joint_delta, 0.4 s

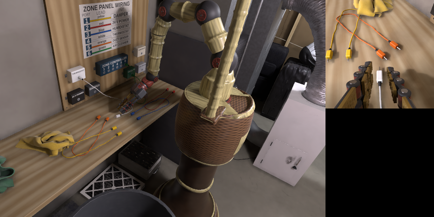R joints 7 38 50 88 -82 -53 4, 526 160 918, 23 76 -60, 96 -29 0, 28. Torso joints 424. Base. Camera -228 1006 1738, 39 -72 -58, -83 -55 12

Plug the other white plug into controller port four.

R489537505468520499486500 B500500500
